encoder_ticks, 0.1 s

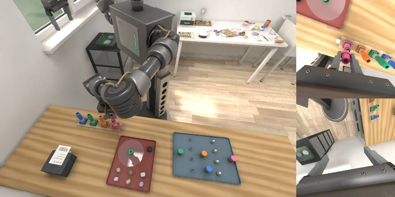R joints 158 25 -121 116 -74 54 -138, 391 -230 1351, 1 -9 -100, 79 61 -5, 110. L joints 93 28 -113 118 -70 -8 46, 433 197 945, 0 0 -100, 75 -67 0, 27. Torso joints 826. Base. Camera 522 675 1646, -39 -50 -78, -78 63 -2
3846,2337,675,3372,1201,2660,473,110,3102,2371,763,3393,1255,1960,2574,27,826,0,0,2048

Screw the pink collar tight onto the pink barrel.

3846,2336,676,3372,1201,2662,474,110,3086,2360,761,3371,1263,1948,2563,0,825,0,0,2048
